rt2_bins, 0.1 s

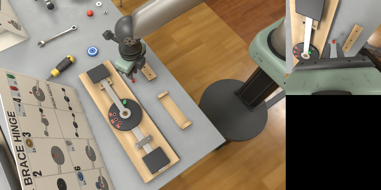R 581 -227 69, 0 0 -100, -90 -43 0, 19. Camera 790 146 791, -24 -35 -90, -83 56 1

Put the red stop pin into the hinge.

0 128 128 128 128 128 128 212
